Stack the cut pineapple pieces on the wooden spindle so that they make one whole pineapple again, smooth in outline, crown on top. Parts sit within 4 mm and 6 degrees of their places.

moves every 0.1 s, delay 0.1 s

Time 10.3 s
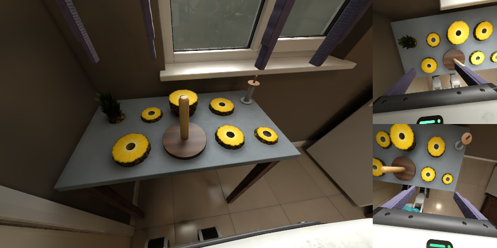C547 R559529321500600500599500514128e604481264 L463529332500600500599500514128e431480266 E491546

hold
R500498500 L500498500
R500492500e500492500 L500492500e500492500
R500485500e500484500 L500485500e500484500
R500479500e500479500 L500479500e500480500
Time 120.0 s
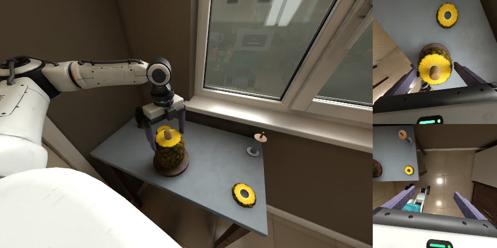C541 R605531259500600500584500446128e602483186 L483595335500600500576500565125e409529323 E533540

L500487500
L500478500
L500471500
L501471500
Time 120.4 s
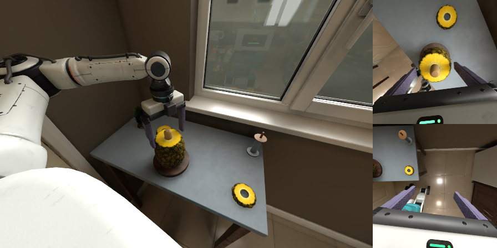C541 R605531259500600500584500446128e602483186 L483588335500600500576500565125e410527323 E533540

L500477500
L500485500
hold
hold
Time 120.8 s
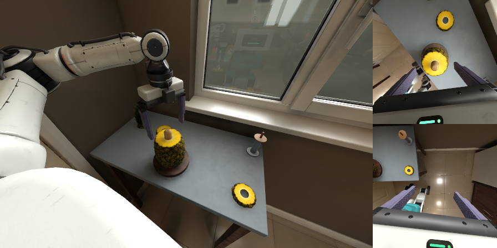C541 R605531259500600500584500446128e602483186 L483579335500600500576500565125e411525323 E533540

hold
L496501511498503502460
L491502523496506505460
L488507533496508506460
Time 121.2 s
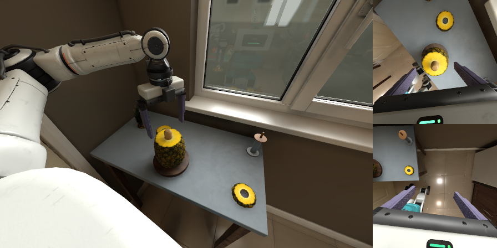C540 R605531259500600500584500446128e602483186 L482579339498600498578503563125e412525324 E533540

L487514539497510505500e509501505
L487521540499511503500
L488526538500510501460
L490532535501509500462
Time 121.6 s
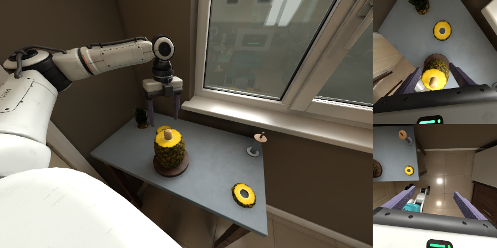C541 R605532259500600500584500446128e602483186 L477587355491599494586511550085e416527326 E533540

L491536532501508500500
L492538529501507500500
L492539527501507500500
L492539527501507499500e508510504
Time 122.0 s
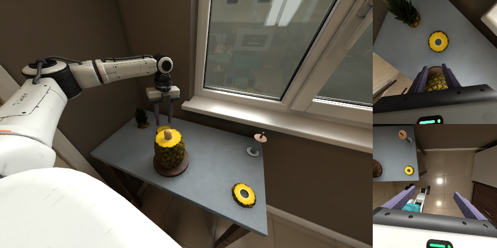C541 R605532259500600500584500446128e602483186 L473600367490599495591511541047e418532327 E533540

L493538526501506499500
L494531522502505500500
L496523516501504500500
L498512509501502500500
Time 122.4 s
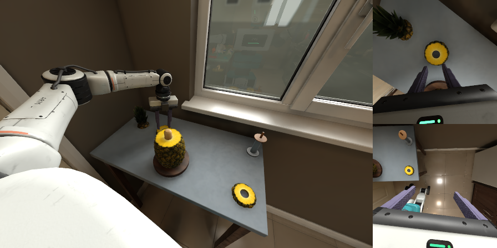C541 R605531259500600500584500446128e602483186 L470616378490599496594511532047e423536329 E533540

hold
L500500500
hold
L499500500
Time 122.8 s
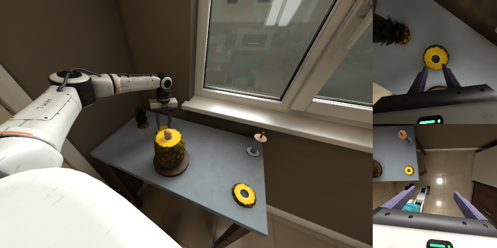C541 R605531259500600500584500446128e602483186 L469619380490599497595511531047e424538330 E533540

L492504503
L485509506
L482512507
L483513507
